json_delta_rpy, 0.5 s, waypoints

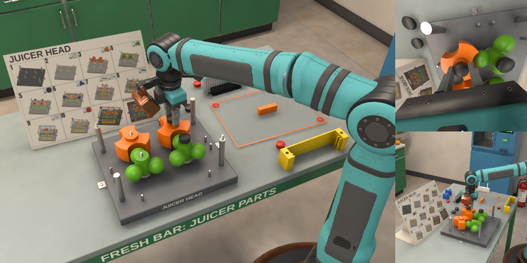R 571 236 121, 0 0 -100, -100 -7 0, 33. Base. Camera -253 559 884, 66 -32 -68, -45 -89 -1

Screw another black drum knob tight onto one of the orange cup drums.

{"arm": {"position": {"x": -0.7, "y": -1.2, "z": -0.3}, "rotation": {"roll": 0.5, "pitch": 0.0, "yaw": -64.7}, "grip": 0.25}}
